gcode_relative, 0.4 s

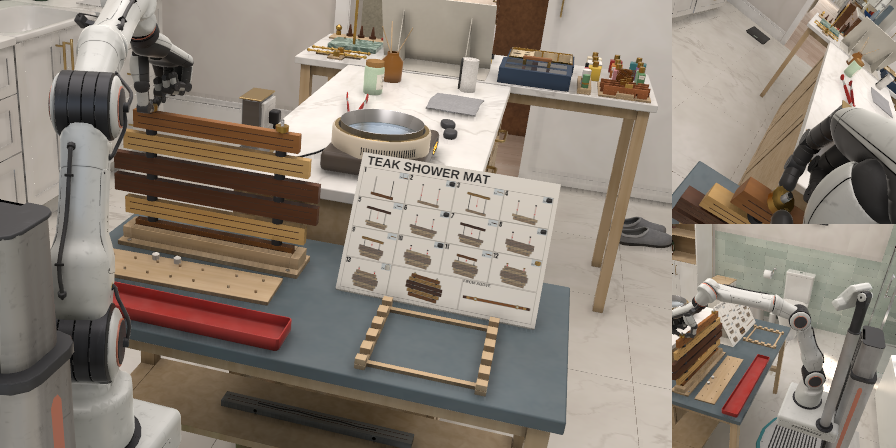R 697 207 311, 0 0 -100, 100 0 0, 9, tips 22 45 155, 28 86 156, 9 63 99, -14 59 88, -30 58 80. Base. Camera -880 -625 856, 88 23 -41, 28 -96 7

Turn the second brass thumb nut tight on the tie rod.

G91 G1 X-0.1 Y0.4 Z-0.2 A0.0 B0.0 C0.0 S15.5
M100 (thumb) -0.8 -13.5 2.3
M100 (index) -3.0 13.5 3.0
